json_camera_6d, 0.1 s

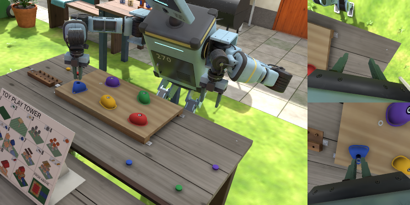R -380 -129 1556, -9 83 54, 99 13 -3, 15. L 250 -3 1394, -9 83 54, 86 35 -39, 62. Base. Camera 1684, 9 -84 -54
{"right": {"position": [-0.380, -0.129, 1.556], "rotation": [0.100, -0.536, 0.838, 0.990, 0.134, -0.033], "gripper": 0.015}, "left": {"position": [0.250, -0.003, 1.394], "rotation": [0.510, -0.429, 0.745, 0.855, 0.346, -0.386], "gripper": 0.062}, "base": [0.000, 0.000, 0.000]}

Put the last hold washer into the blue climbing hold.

{"right": {"position": [-0.383, -0.112, 1.567], "rotation": [0.100, -0.536, 0.839, 0.990, 0.134, -0.033], "gripper": 0.012}, "left": {"position": [0.250, -0.003, 1.394], "rotation": [0.510, -0.429, 0.745, 0.855, 0.346, -0.386], "gripper": 0.062}, "base": [0.000, 0.000, 0.000]}
